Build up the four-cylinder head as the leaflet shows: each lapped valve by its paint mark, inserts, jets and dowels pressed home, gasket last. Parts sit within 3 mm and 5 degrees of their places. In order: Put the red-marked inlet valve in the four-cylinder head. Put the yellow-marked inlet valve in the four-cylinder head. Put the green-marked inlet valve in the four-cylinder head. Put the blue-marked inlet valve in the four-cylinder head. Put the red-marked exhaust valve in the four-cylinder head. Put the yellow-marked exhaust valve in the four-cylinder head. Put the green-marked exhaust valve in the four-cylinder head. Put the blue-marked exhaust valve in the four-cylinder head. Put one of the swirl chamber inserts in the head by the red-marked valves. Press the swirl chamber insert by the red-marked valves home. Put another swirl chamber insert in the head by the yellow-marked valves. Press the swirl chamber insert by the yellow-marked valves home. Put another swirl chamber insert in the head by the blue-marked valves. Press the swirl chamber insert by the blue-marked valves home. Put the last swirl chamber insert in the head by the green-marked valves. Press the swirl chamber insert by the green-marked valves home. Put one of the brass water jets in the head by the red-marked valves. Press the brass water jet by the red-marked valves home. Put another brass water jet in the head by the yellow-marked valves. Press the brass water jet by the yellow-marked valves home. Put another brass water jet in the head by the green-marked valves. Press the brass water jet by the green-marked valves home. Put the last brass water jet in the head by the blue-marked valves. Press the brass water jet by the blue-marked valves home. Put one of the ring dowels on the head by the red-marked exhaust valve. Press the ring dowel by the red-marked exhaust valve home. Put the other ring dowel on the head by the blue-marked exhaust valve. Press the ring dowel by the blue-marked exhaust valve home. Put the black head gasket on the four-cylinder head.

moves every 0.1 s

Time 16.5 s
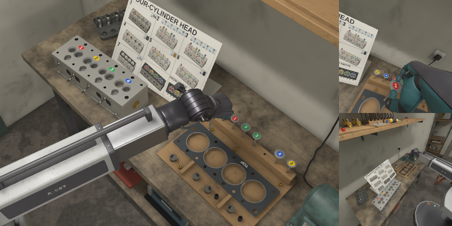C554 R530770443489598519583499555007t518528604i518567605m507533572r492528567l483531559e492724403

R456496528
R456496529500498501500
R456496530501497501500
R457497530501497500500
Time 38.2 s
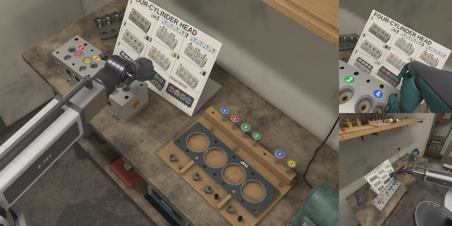C554 R474788492486597518571497571022t516520606i517576605m506536586r492531578l482533570e448739441

R549499474
R550499474
R550499474499501500500
R549499474
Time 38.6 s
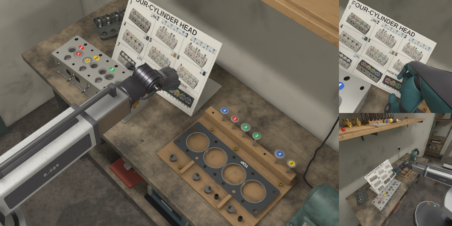C554 R492788482485597517571498571022t516520606i517576605m506536586r492531578l482533570e466738433

R549500474
R549500474
R549500474499500499500
R549500473
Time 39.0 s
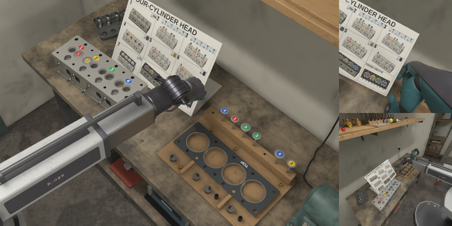C554 R516788470485598517571499571022t516520606i517576605m506536586r492531578l482533570e484738425

R549500474499500500500
R549501474
R549501474
R549501474
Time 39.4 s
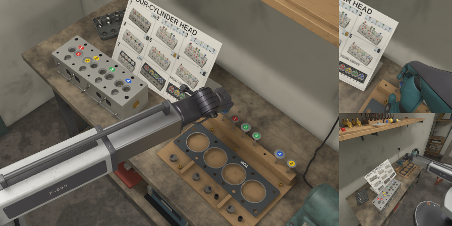C554 R537788458485598516570499571022t516520606i517576605m506536586r492531578l482533570e503738416

R549502474499501499500
R548503474
R546504475499500500500
R539505479
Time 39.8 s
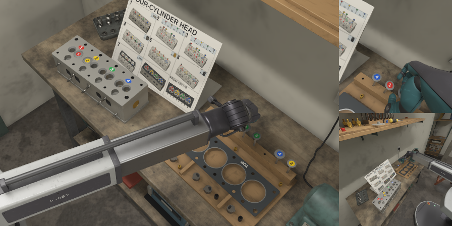C554 R557790448485598515571500571022t516520606i517576605m506536586r492531578l482533570e522739409

R531505484
R518505491
R509504495
hold
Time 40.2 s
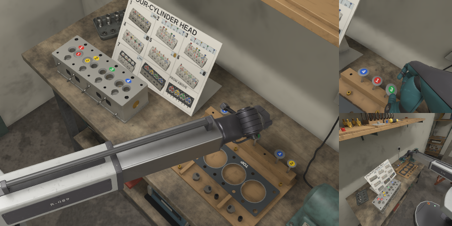C554 R563792444485598515571500571022t516520606i517576605m506536586r492531578l482533570e531741405

hold
R500501500
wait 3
R500500500
R499500500
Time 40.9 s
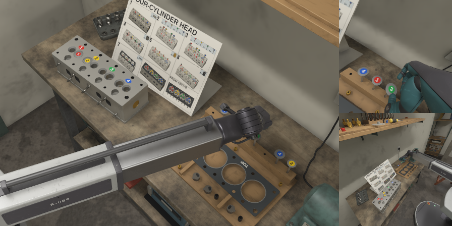C554 R563792444485598515571500571022t516520606i517576605m506536586r492531578l482533570e531741405

hold
hold
hold
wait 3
R499506500
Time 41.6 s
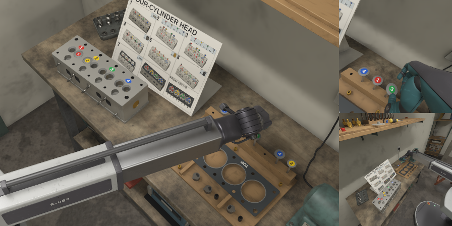C554 R563792444485598515571500571022t516520606i517576605m506536586r492531578l482533570e530741405

R498512500
R498512500
R500508500
hold
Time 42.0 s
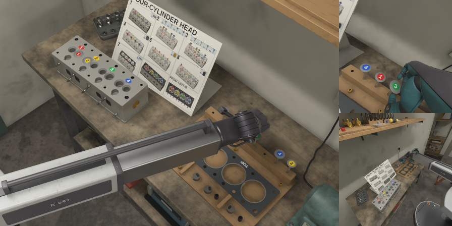C554 R562797444485598515571500571022t516520606i517576605m506536586r492531578l482533570e530745405

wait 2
Rt500503499i500497501
Rt501504498i501496500
Ri501495500
Rt501504499i501495500
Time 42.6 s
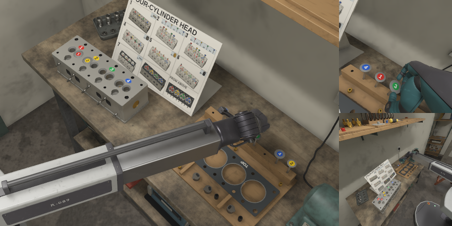C554 R562797444485598515571500571017t517523604i517573605m506536586r492531578l482533570e530745405

Rt500504500i500495500
Rt500504500i500495500
Rt500501500i499500500
Ri500498499m500500499r500500499l501500499
Rt500502499i501496498m500498496r500499496l501499496
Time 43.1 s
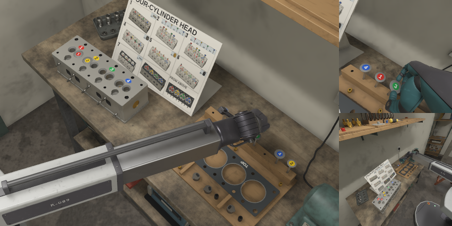C554 R562796444485598515571500571013t517526604i517570606m506536586r492531578l482533570e530745405

hold
Rt500504499i501495499m500498496r500499496l501499496
Rm501498496r500499496l501499496
Ri500496500m501499496r500499496
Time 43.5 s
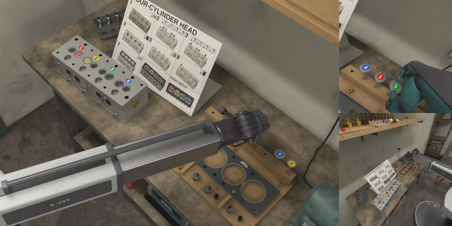C554 R562796444485598515571500571009t517526604i518567604m506534581r492530573l483531565e530745405

Rt500504498i500496499m500499496r500499496l501500496
Rm500499496r500499496l501500497
R500497499m500499496r500499496l501500497
R500490499
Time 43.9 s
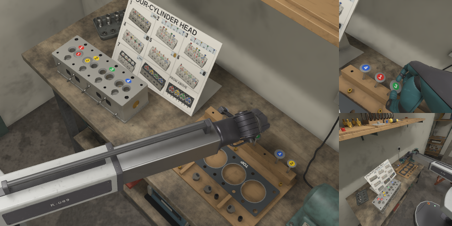C554 R562796444485598515571500571008t517527604i518567605m507532576r492528569l483531561e530745405

R500482500m500500497r500500497
R500479500
R500479500
R500480499
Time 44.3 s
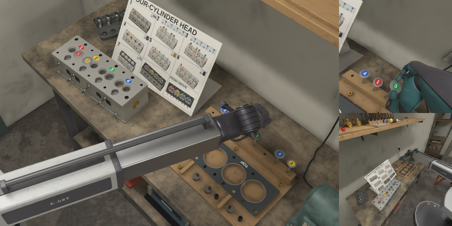C554 R562788444485598515571500571008t517527604i518567605m507533574r492528567l483531559e529738405

R493482499
R482484498
R469485498
R457486500
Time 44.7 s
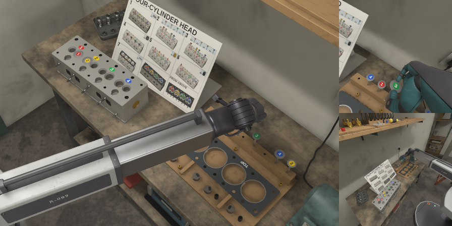C554 R555781444485598515571500571008t517527604i517568605m507533573r492528567l483531559e522732404

R450487504
R447488508501500500500
R447489512
R448490516501500501500
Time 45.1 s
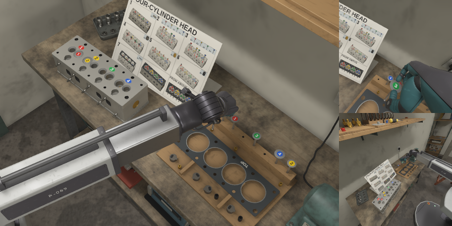C554 R532775447486598516571499570008t517528604i517568605m507533573r492528567l483531559e500728405

R449491519
R450492521501499501500
R452492523
R453493525501500501500
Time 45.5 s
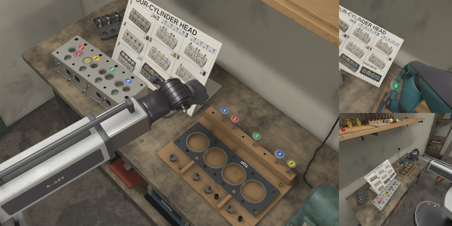C554 R510772456486598517571498571008t517528604i517568605m507533573r492528567l483531559e480725411

R454494527t499502499i501494497m500500499r499501498
R454494529
R454495530501499500500
R455495530502499500500
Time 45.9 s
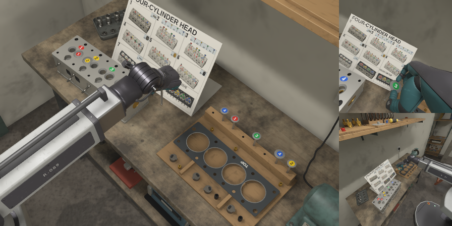C554 R490769469486597517571498570008t517527604i518568605m507533573r492529567l483531559e462723420

R456495531
R456496532501500501500
R456498532501500501500
R457499532
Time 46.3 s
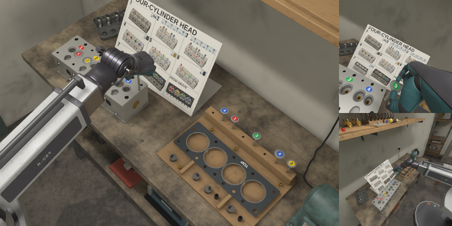C554 R473768481486597518571497570008t517527604i518568605m507533573r492529567l483531559e446722431

R457499532502500501500
R457500531
R460503527
R468505521
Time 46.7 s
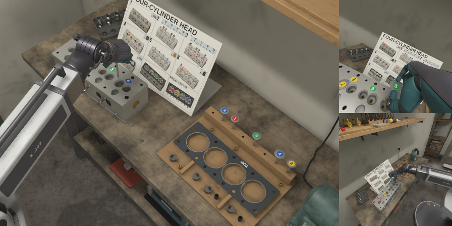C554 R452768496486597520571496570008t517527604i518568605m507533573r492529567l483531559e431723441

R478505514
R489504507
R496503502
R500501500501499500500
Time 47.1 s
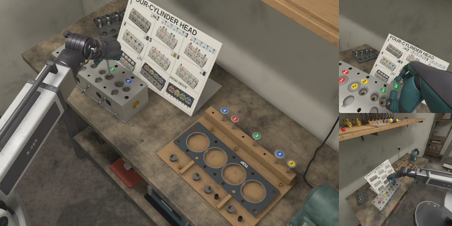C554 R445770500485597520571496570008t517527604i518568605m507533573r492529567l483531559e426725445

hold
hold
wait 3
R502500499
hold
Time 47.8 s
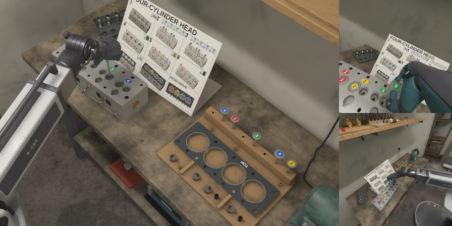C554 R445770500486597521571495571008t517527604i518568605m507533573r492529567l483531559e426725444

hold
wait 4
R500508499500500499500
R499516499500500498500
R499518500
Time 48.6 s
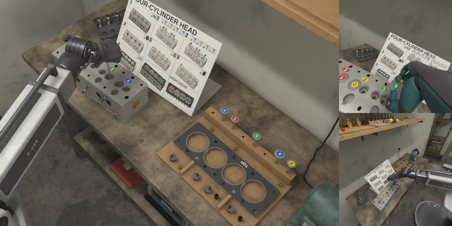C554 R445774500487597521570494571008t517527604i518568605m507533573r492529567l483531559e425728444

R500515500
R501511500
R501507499
R501504499
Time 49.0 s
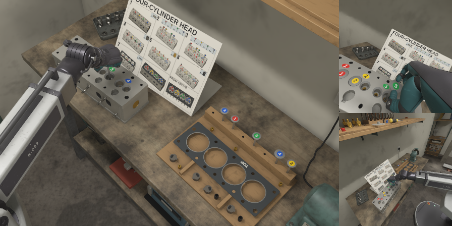C554 R444779500487597521570494571008t517527604i518568605m507533573r492529567l483531559e425732444

hold
hold
hold
R502508500
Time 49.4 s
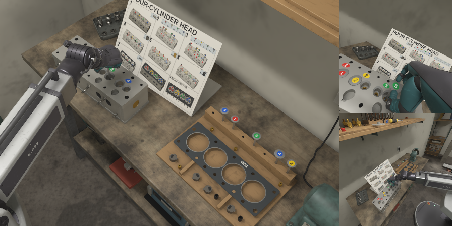C554 R444780500487597521570494571008t517527604i518568605m507533573r492529567l483531559e425733444

R502516499
R502523499
R501525499
R501523500
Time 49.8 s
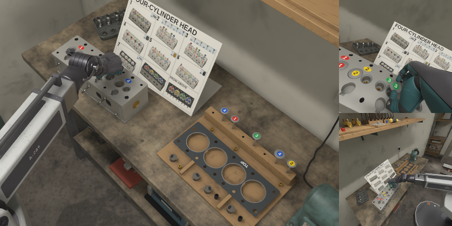C554 R444790500487597521570494571008t517527604i518568605m507533573r492529567l483531559e425740444

R501520500
R502513499
R502507499t500501500i501496498m500500501
Rm500500502r500501500l501500502
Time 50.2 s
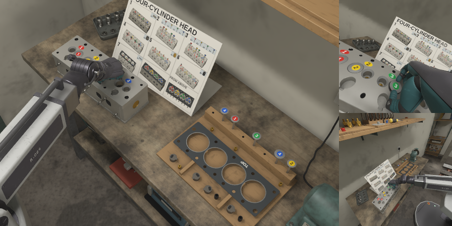C554 R445795500487597521570494571008t517527604i518567605m507532573r492529567l483531559e425745444

Rm500501504r500500501l500500503
Rr500500502l500500504
Rm500501503
R501500500t499500500i500497499
Rt499500500i500499500m500500499r500500499l500500499
Rt500499500i500501500
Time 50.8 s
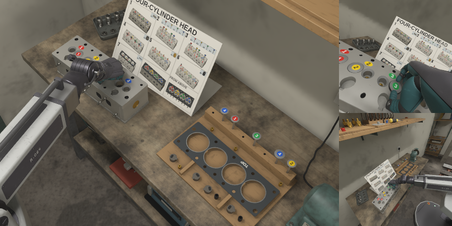C554 R444795500487597521570494571009t517527604i518567605m507533576r492529569l482531562e425745444

hold
Rt500499500i500502500
R501499499t500498500i500502500m500500501r500500501l500500501
R502497499t499495501i499505500m500501506r500501503l500500502
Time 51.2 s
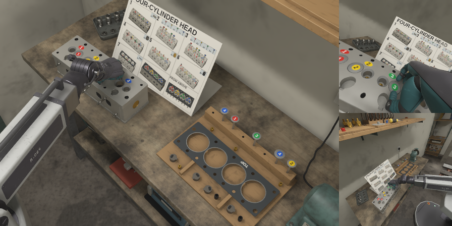C554 R444795500487597521570494571011t517525604i518570605m507533576r492529569l482530561e425745444

R505494497t499494502i499507500m499502508
R511491494i499506500m499502508r499502507l500502508
R524490487500501500500m500502505
R536492481t500499500m500501503r499501503l500501503
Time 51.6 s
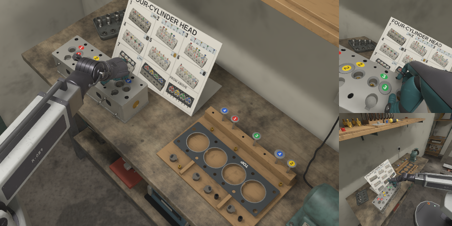C554 R451791496488597521571494570021t516520606i517576605m506536585r491531577l482532568e429743442

R544494476499501500500m500501502r500500502l500501502
R548495473l500501502
R549496472
R550497472499501500500
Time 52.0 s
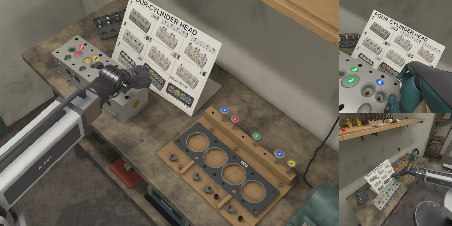C554 R471789484487597520571495570022t516519606i517577605m506536586r491531578l482533570e444741433

R550497472
R549498472499501500500
R549498472
R550498472499502500500
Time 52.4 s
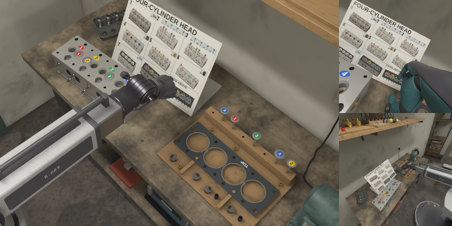C554 R492788473487597519572496569022t516519606i517577605m506536586r491531578l482533570e462740425

R550499472
R549499473
R550499472499501500500
R550499472
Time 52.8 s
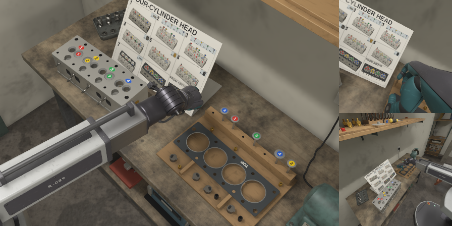C554 R513788461487597519573497568022t516519606i517577605m506536586r491531578l482533570e480739416

R549500472499502500500
R549500472
R549500472499501500500
R549500473499501500500
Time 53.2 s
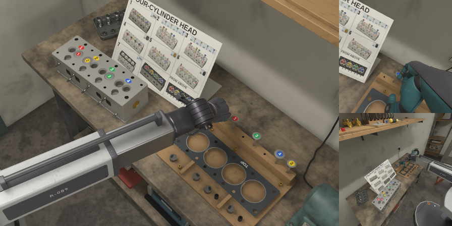C554 R534788449486597518574498567022t516519606i517577605m506536586r491531578l482533570e499739408

R549500473
R548500473499501500500
R549500472499502500500
R549501472
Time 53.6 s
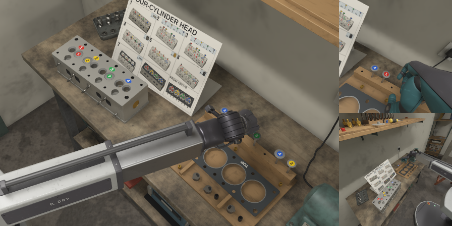C554 R555788437486597517576499566022t516519606i517577605m506536586r491531578l482533570e518738399

R549501472499501499500
R548502473
R548503473499501500500
R547504474
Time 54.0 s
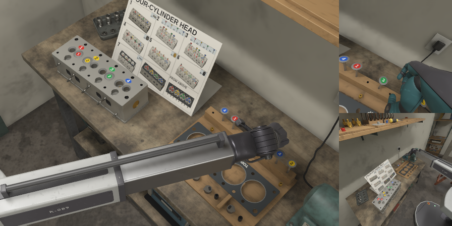C554 R576789425486598516576500565022t516519606i517577605m506536586r491531578l482533570e538739390

R540504478
R530505482
R518505489499501499500
R509504495
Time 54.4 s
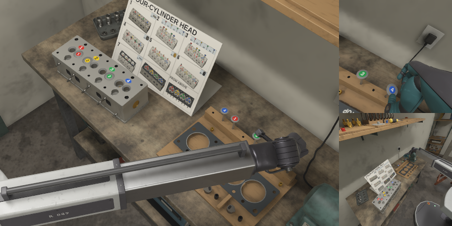C554 R587791419486598516576500565022t516519606i517577605m506536586r491531578l482533570e551741384

R503502499500501500500
hold
hold
hold
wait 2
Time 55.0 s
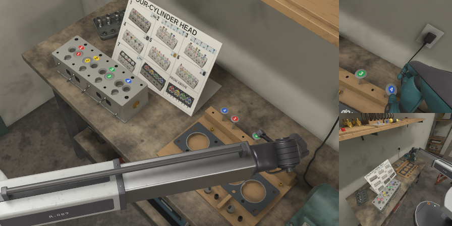C554 R588792419486598516577500564022t516519606i517577605m506536586r491531578l482533570e551741384

R499500501
hold
hold
R500500500
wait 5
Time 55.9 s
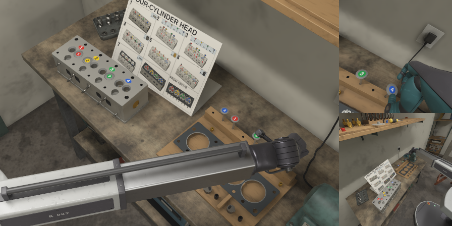C554 R587792419486598516577500564022t516519606i517577605m506536586r491531578l482533570e551741385

R499507500
R498513500
R498512500
R499508500
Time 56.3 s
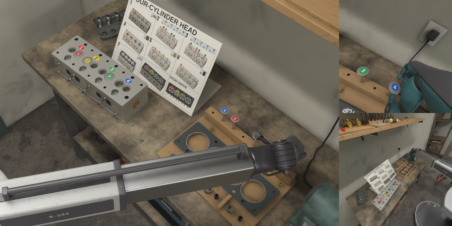C554 R586796419486598516577500564022t516519606i517577605m506536586r491531578l482533570e550745384

R500504500
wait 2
Rt500502499i500498500
Rt501504498i501495500
Rt501504498
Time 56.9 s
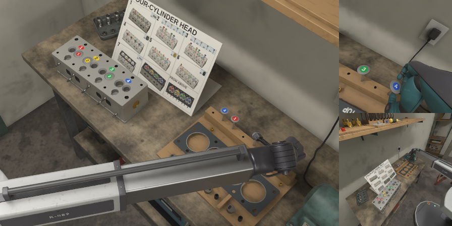C554 R586797419486598516577500564021t516520605i517576605m506536586r491531578l482533570e550746385

Rt501504499i501495500
Rt500505500i500495500
Rt500504500i500495500
Rt500499500i500499500
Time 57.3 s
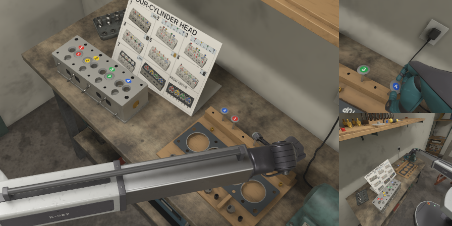C554 R586797419486598516577500564013t517525604i517570606m506536586r491531578l482533570e550746385

Rt500501499i500497498m500499499r500500498l501499500
Rt500503499i500496498m500498496r500499496l501499497
hold
Rt501504499i501495499m500498496r500499496l502499496
